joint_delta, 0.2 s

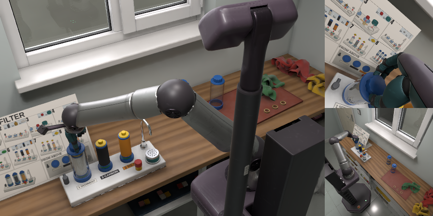R joints -75 42 -31 76 -14 48 69, 475 452 1000, -1 1 -100, 99 -11 -1, 34, tips 13 21 124, 24 69 125, 6 70 125, -10 41 57, -22 41 52. Torso joints 666. Base. Camera -507 595 1868, 70 -37 -61, -49 -87 -4

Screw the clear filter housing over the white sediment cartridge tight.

R487603441343552743713485t505523494i499491497m499490497r499501499l500500499 B500500500
